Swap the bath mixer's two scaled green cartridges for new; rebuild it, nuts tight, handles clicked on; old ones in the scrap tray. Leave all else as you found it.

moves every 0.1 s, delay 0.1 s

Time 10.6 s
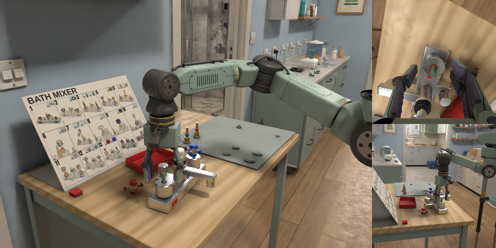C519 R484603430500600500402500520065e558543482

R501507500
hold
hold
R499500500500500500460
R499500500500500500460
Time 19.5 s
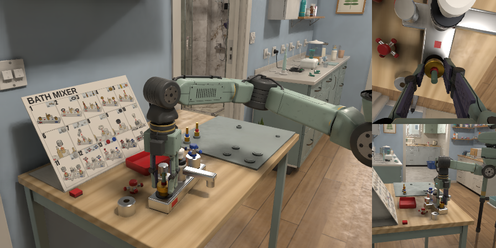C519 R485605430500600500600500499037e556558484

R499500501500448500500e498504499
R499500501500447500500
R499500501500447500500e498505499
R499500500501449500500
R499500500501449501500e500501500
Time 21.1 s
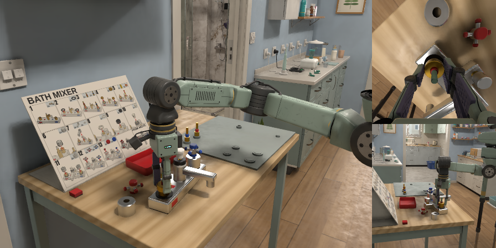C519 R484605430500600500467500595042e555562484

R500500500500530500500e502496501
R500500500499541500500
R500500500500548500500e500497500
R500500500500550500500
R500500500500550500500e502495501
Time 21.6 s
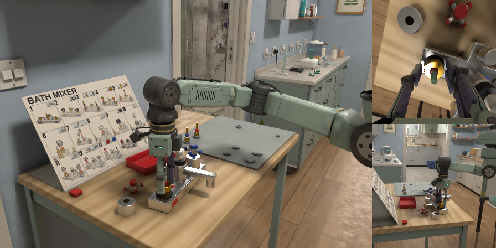C519 R484605430500600500544500590046e555561484

R500500501500550500500
R500500501500551500500e501494500
R500500500500551500500
R499500500500551500500e502496501
R499500500499551500500
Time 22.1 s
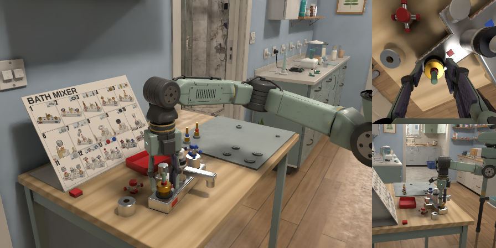C519 R484605430500600500597500524046e555558484

R500500500500552500500e501495500
R501500500500551500500
R501500500500551500500e501494500
R500500500500551500500
R500500500500550500500e502492500
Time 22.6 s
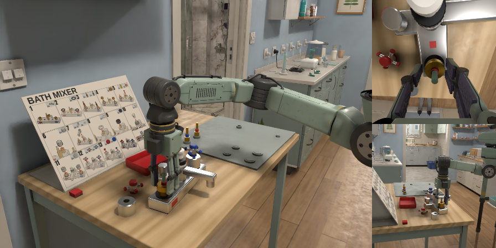C519 R484605430500600500574500433046e556556484

R500500500500552500500
R500500501500551500500e502493500
R500500500499551500500
R500500500500551500500e502493500
R501500500500552500500
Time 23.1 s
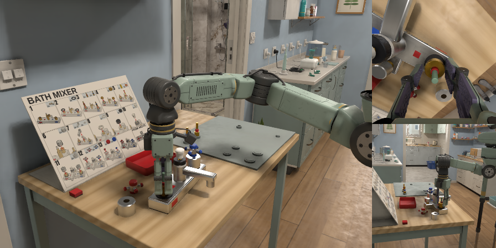C519 R484605431500600500476500403046e557552484

R501500500500551500500e503490500
R500500500500551500500
R500499500500550500500
R500500500499537500500e501494499
R500500500500523500482
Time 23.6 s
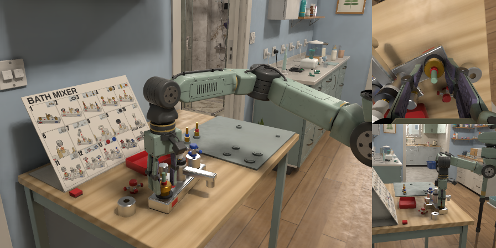C519 R485605430500600500409500458046e558548484

hold
R500500500500498500500
R500500500500483500500
R500500500500470500500
R500500500500458500500e499506501
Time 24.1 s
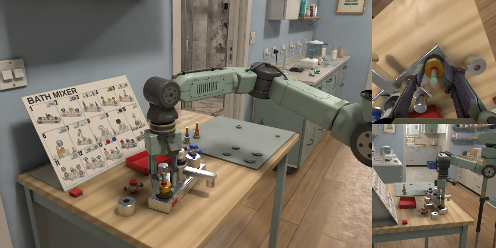C519 R485605430500600500417500444037e557549484

R500500500500450500500
R500500500500447500500e499507501
R500500501500447500500
R500500501500448500500e499508501
R500500501500447500500
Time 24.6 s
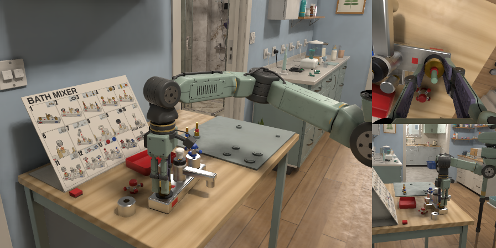C519 R485605430500600500501500400037e557553484

R500500501500448500500e498506500
R500500501500447500500
R499500501500448500500e499504500
R499500501500448499500
R499500501500448500500
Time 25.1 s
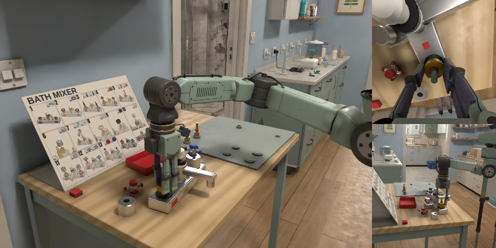C519 R484605430500600500585500447037e556556484

R499500501500447500500e499505500
R499500501500448500500
R499500501501448500500e500503500
R499500501501446500500
R499500501500447500500e498504499
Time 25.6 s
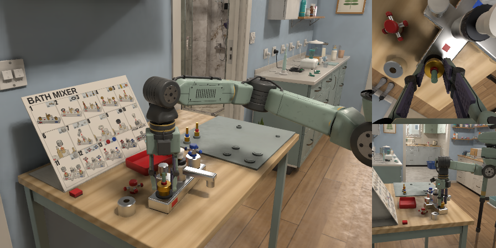C519 R485605430500600500594500535037e555559484

R499500501500448500500
R499500501500448501500e501502501
R499500501500447501500
R499500501500446501500
R499500500500447501500e501502501
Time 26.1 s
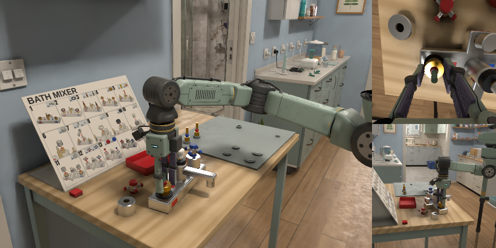C519 R485605430501600500521500598037e555562484

R499500500500451501500
R499500500500469501500
hold
hold
hold
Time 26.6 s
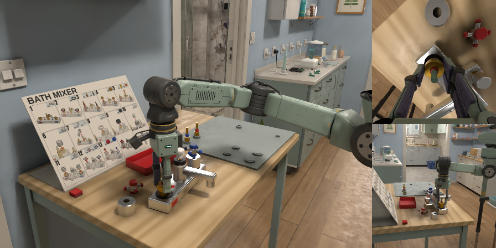C519 R485605430500600500464500593037e555562484

R499500500500502500514
R499500500500505500509
R499500500500517501500
R500500500500530501500e500496500
R500500500500542500500
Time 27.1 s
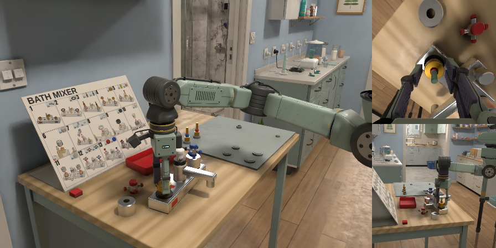C519 R485605430500600500489500599046e555562484

R499500500500549500500e502495501
R499500500500551500500
R500499501500551500500e502495501
R500500500500552500500
R500500500500551500500e502495501
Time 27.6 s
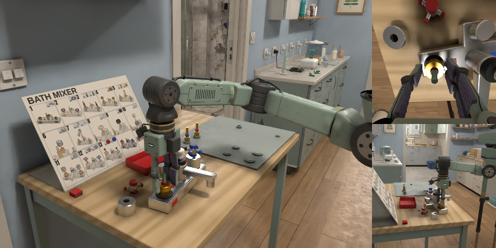C519 R484605430500600500581500559046e555560484

R500500500500551500500
R500500501500552500500
R500500500500551500500e502496501
R500500500500551500500
R500500500500551500500e501494500
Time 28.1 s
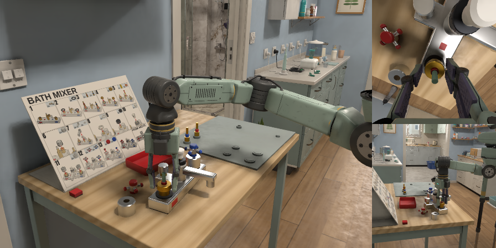C519 R484605430500600500597500475046e556558484

R500500500500551500500
R500500501500551500500e501494500
R500500500500551500500
R500500500500552500500e502492500
R500500500500551500500
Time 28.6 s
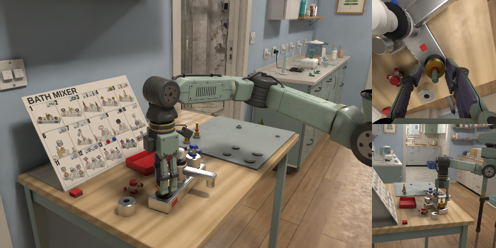C519 R484605430500600500524500403046e556554484

R501500500500551500500e502492500
R501500500500550500500
R500500500500551500500e503491500
R500500500500552500500
R500500500500551500500
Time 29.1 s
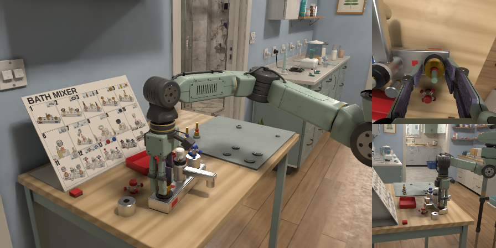C519 R485605430500600500433500425046e557550484

R500500500500549500500e503492500
R500500500500538500500
R500500500500523500482
R500500500500510500500
R500500500500499500500
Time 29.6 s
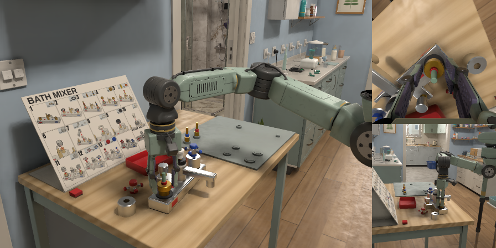C519 R485605430500600500406500466040e558547483

R500499500500484500500
R500499500500469500500e500504501
R500499500500457500500
R500499500500451500500e500507502
R500499500499448500500
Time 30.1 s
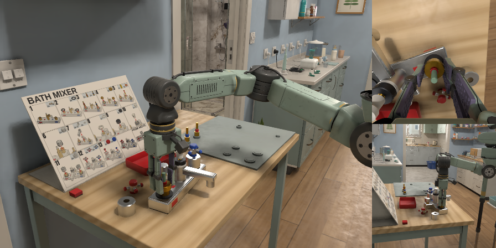C519 R485605430500600500452500413037e557550484

R500499500499448500500e499507501
R500499500500447500500
R500499501500446500500e499507501
R500499501500447500500
R500499501500447500500e500506501
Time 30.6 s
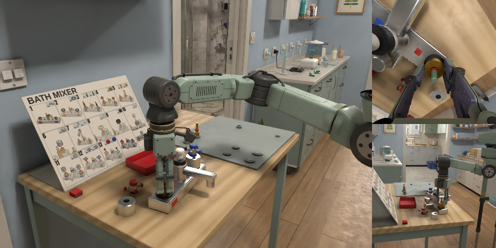C519 R484605430500600500549500413037e556555484

R500499501500447500500
R500499501500447500500e499505500
R500499501500448500500
R499499501500447500500e498504499
R499499501500447500500
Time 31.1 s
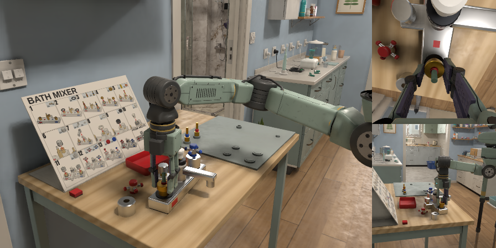C519 R485605430500600500600500494037e556558484

R499499501500447500500e498504499
R499499501501446500500
R499499501501447500500e500502500
R499499501500447501500
R499499501500448501500e501502501
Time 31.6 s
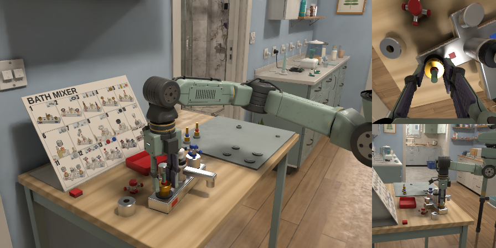C519 R485605430500600500558500581037e555561484

R499499501500446501500
R499499501500446501500e498502499
R499499501500446501500
R499499500500451501500e500501500
R499499500500470500500
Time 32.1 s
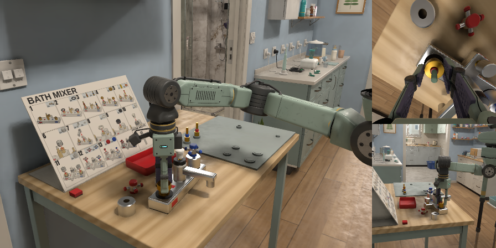C519 R485605430500600500473500596037e555562484

hold
hold
R499499500500500501500
hold
R499499500500501500514
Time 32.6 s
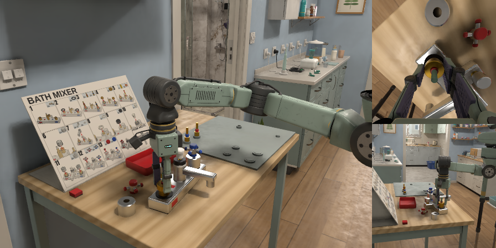C519 R485605430500600500464500593037e555562484

R499499500500502500509
R499499500500505501500
R500500500500517501500e503496502
R500501500500530500500e503485501
R500500500500542500500e504482501
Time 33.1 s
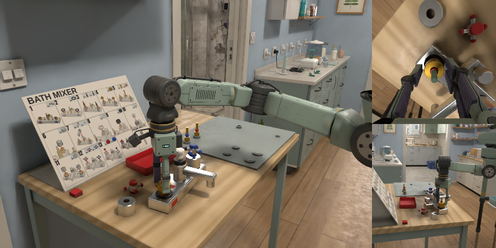C519 R485605430500600500489500599046e555559484

R500499500500548500500
R500500500500550500500e502492500
R499500500500551500500
R499500500500552500500e500494499
R500500500499551500500
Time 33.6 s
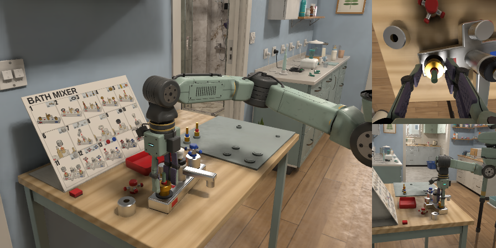C519 R484604430500600500574500567046e556554484

R500500500500552500500e502493500
R500500500500551500500
R500500500500551500500e503490500
R500500501500551500500
R500500501500552500500
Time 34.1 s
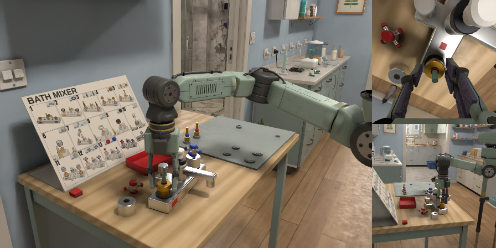C519 R484604430500600500594500466046e557550484

R500500501500550500500e501493499
R500500500500551500500
R500499500500552500500
R501500500500551500500
R501501501500550500500
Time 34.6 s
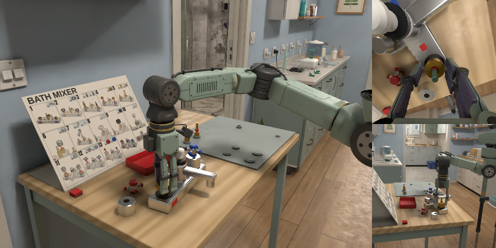C519 R485604430500600500525500403046e558547483

R500500500500550500500e502492499
R500500500500552500500
R500500500500552500500e502487497
R500500500500551500500
R500499500500552500500e503488498
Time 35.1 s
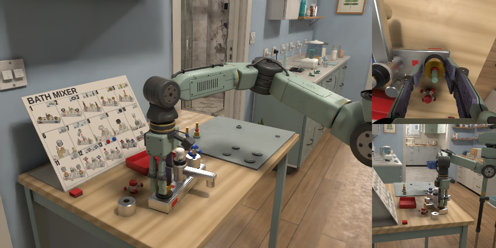C519 R484605430500600500440500420046e558542482

R501500500499548500500
R500500500500537500500
R500500500500524500482
Re500503501
R500500500500498500500
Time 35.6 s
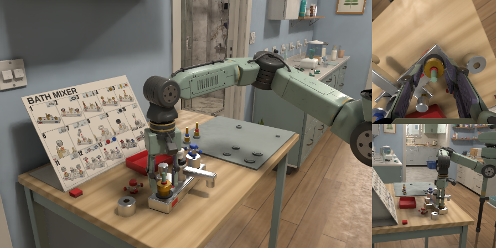C519 R485604430500600500406500466046e559540482

R500500500500483500500
R500500500500470500500
R500500500500459500500e499508502
R500500500500451500500
R500500500500448500500e498510502
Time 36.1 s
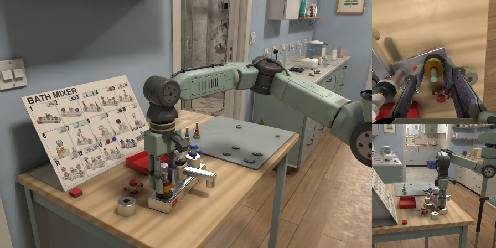C519 R484604430500600500452500412038e558545483

R500500501500448500500
R500500501500448500500e499509502
R500500501500447500500
R500500501500447500500e498508501
R500500501501448500500
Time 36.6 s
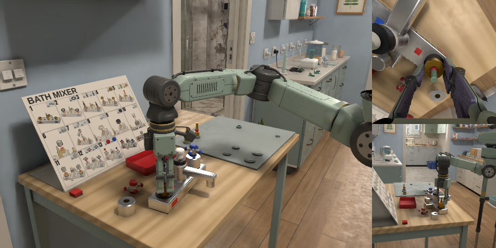C519 R484604430500600500539500408037e557550484

R500500501501447500500e498507500
R499500501500447500500
R499500501500447500500e498507500
R499500501500447500500
R499500501501447501500e499505500
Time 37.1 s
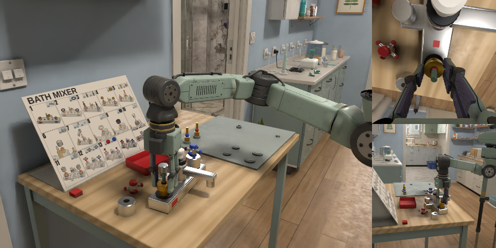C519 R485604430500600500600500495037e556555484

R499500501501448501500
R499500501500447500500e499504500
R499499501500447500500
R499499501500448501500e499504500
R498499501500447501500
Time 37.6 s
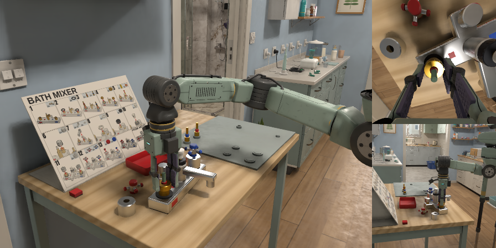C519 R485604430501600500566500575037e556557484

R498498500500447501500e500502500
R499497500500448501500
R499497500500447501500
R499496500500450501500e498502499
R499497500500470501500e500498500
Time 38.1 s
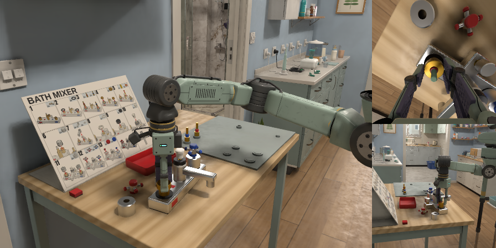C519 R485603430500600500473500596037e555560484

R500499500500490500500
hold
hold
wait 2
R500486500
R500472499e500483497
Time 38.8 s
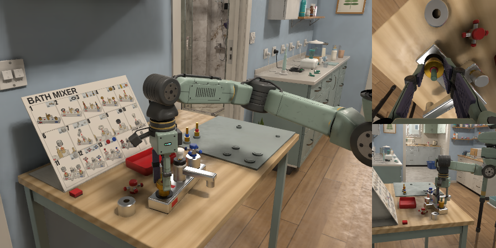C519 R485603430500600500465500594037e555558484

R502468496500502500500e502472496
R505471491500505500500e503470495
R513482477500511500500e500479494
R520497464500516500500e497490494
R522514460500518500500e494499494
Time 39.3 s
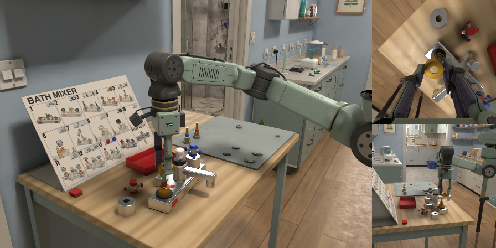C519 R489589423500600500477500597037e555546481

R521528464499518499500e493507496
R516540473499519499500e494514499
R510546482499518500500e495517500
R505543490499516500500e497516501
R502536496500513500500
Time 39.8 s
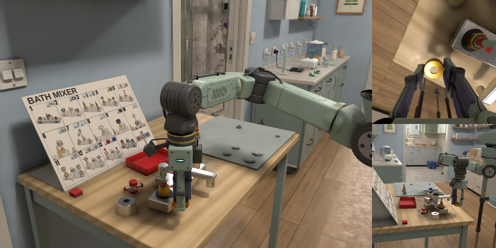C519 R497610407500600500514500599037e552553479

R501525499500509500500
R500516500500505501500
R500507501500503501500
R500501501500501500500
hold
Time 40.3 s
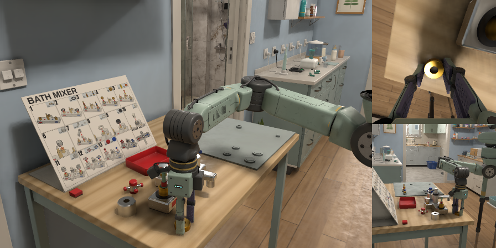C519 R498618407500600500524500597037e551557480

hold
R500501500500500500515
R500501500500500500511
hold
hold
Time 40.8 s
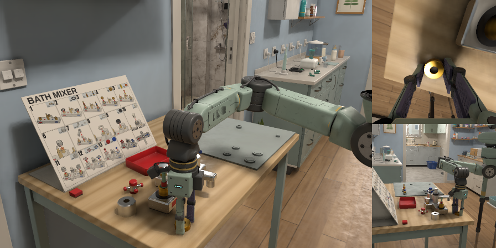C519 R498618407500600500524500597045e551557480

hold
hold
R500493500
R500481500500502500500
R499470501500507500483e502482498
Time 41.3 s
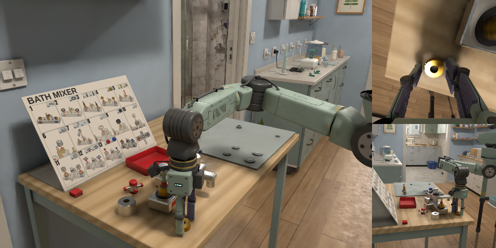C519 R498613407500600500526500597048e551555480

R498462504500513500500e504477498
R495459509500516500500e505479499
R491462514500517500500e506481500
R487469522500517500500e507483501
R484476529500518500500e509486503
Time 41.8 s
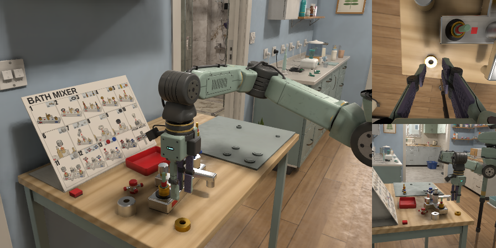C519 R493593415500600500555500584031e555544480

R482485532500517500500
R481493532500516500500
R483499529500514500500
R488503521500510500500
R494503511501505500500
